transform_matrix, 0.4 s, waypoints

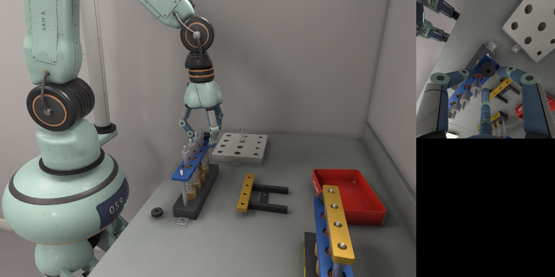R 322 71 126, 0 0 -100, 99 12 0, 49, tips 0 -32 147, 28 16 146, -28 16 147. Base. Camera 511 -525 406, -27 87 -41, 96 26 -7
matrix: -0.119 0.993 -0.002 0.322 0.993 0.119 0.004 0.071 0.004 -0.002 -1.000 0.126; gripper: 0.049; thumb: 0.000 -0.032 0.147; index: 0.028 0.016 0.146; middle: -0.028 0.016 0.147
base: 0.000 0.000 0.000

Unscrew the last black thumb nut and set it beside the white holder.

matrix: -0.119 0.993 -0.002 0.314 0.993 0.119 0.003 0.085 0.004 -0.002 -1.000 0.128; gripper: 0.034; thumb: 0.000 -0.024 0.147; index: 0.022 0.013 0.146; middle: -0.021 0.012 0.147
